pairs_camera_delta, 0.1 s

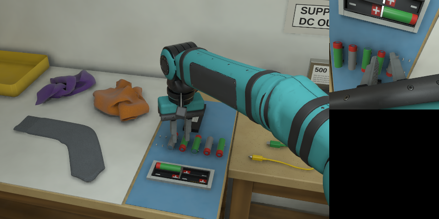R 42 73 1027, 1 84 55, -98 12 -16, 24. Camera 684, -2 -83 -55

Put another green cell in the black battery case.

position x=+11 y=-9 z=+24 rotation rx=+0.8 ry=+18.5 rz=+11.6
